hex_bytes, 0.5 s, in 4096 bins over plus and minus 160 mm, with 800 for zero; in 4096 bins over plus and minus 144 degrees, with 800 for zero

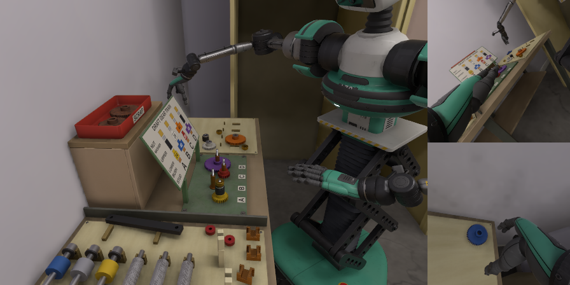R -195 427 1266, -1 100 0, -80 -1 60, 89, tips 15 -5 125, 24 99 125, 6 99 125, -10 40 66, -22 39 60. L 278 496 590, -34 88 32, 66 47 -59, 30, tips 55 -104 74, 27 -144 97, 4 -153 102, -17 -145 98, -40 -122 85. Base. Camera 547, -2 47 88, 100 3 0

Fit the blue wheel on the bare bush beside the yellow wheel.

940A22ABD80280180012B800800800800800800800800800800800800800800800800800800800800800B01800800800800800800800800800800800800800800800800800800
